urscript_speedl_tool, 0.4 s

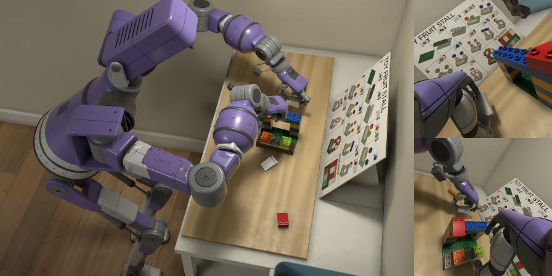R 136 1342 1109, 1 100 2, 87 -2 50, 38, tips 15 10 114, 15 84 115, 6 43 72, -10 41 64. L 227 1441 1273, 5 100 -3, -85 6 52, 26, tips 16 -20 107, 16 -77 108, 6 -46 63, -10 -43 56. Base. Camera 1498, -4 79 62, 100 5 0

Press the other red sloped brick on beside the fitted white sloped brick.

speedl(in_tool([-0.192, -0.087, 0.076, -0.04, -0.03, 1.44]), a=5) # right
rq_move(152) # right
set_thumb([0.000, 0.000, 0.000]) # right
set_index([0.000, 0.000, 0.000]) # right
set_middle([0.000, 0.000, 0.000]) # right
set_ring([0.000, 0.000, 0.000]) # right
speedl(in_tool([0.061, -0.006, -0.135, -0.03, -0.09, -1.31]), a=5) # left
rq_move(224) # left
set_thumb([0.000, 0.000, 0.000]) # left
set_index([0.000, 0.000, 0.000]) # left
set_middle([0.000, 0.000, 0.000]) # left
set_ring([0.000, 0.000, 0.000]) # left
set_base([0.000, 0.000, 0.000])
